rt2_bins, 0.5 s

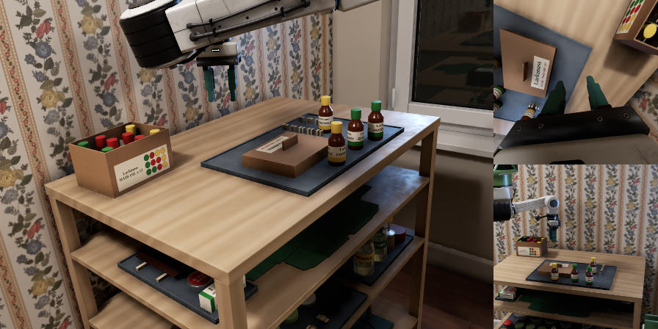R 798 -79 164, 1 0 -100, 84 55 1, 42. Base. Camera 50 644 412, 64 -67 -38, -74 -66 -8

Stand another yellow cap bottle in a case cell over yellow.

0 90 23 128 129 128 98 142 128 128 128
